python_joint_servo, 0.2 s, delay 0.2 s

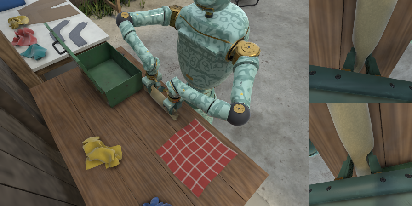R joints 111 22 -116 115 -113 79 -19, 412 -70 45, 0 0 -100, 100 -3 0, 32. L joints 92 37 -95 118 111 -103 23, 421 128 45, 0 1 -100, -100 2 0, 22. Torso joints 254. Base. Camera 826 497 863, -36 -47 -81, -78 62 -2
right.servo_j([1.937, 0.382, -2.017, 2.007, -1.979, 1.373, -0.338])
right.gripper.move(0.032)
left.servo_j([1.608, 0.644, -1.652, 2.065, 1.930, -1.792, 0.406])
left.gripper.move(0.022)
torso.move(0.254)
base.move(0.000, 0.000, 0.000)

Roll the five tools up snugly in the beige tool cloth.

right.servo_j([1.905, 0.377, -2.037, 2.098, -2.057, 1.359, -0.215])
right.gripper.move(0.024)
left.servo_j([1.573, 0.661, -1.687, 2.165, 1.862, -1.772, 0.488])
left.gripper.move(0.013)
